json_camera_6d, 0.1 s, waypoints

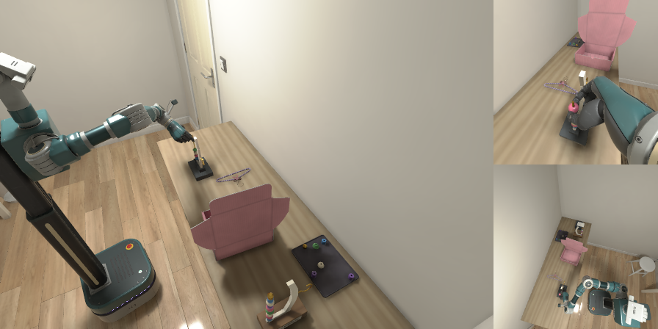R -292 -139 1418, 57 42 71, 46 55 -69, 9, tips 15 30 124, 16 63 125, 7 45 63, -10 43 55, -22 42 51. Base. Camera 1000, -4 -76 -65
{"arm": {"position": [-0.292, -0.139, 1.418], "rotation": [0.682, -0.721, -0.122, 0.462, 0.553, -0.693], "gripper": 0.009, "thumb": [0.015, 0.030, 0.124], "index": [0.016, 0.063, 0.125], "middle": [0.007, 0.045, 0.063], "ring": [-0.010, 0.043, 0.055], "little": [-0.022, 0.042, 0.051]}, "base": [0.000, 0.000, 0.000]}

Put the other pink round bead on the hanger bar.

{"arm": {"position": [-0.292, -0.103, 1.449], "rotation": [0.682, -0.722, -0.116, 0.472, 0.556, -0.684], "gripper": 0.000, "thumb": [0.017, 0.041, 0.121], "index": [0.017, 0.051, 0.121], "middle": [0.007, 0.045, 0.063], "ring": [-0.010, 0.043, 0.055], "little": [-0.021, 0.041, 0.051]}, "base": [0.000, 0.001, 0.000]}
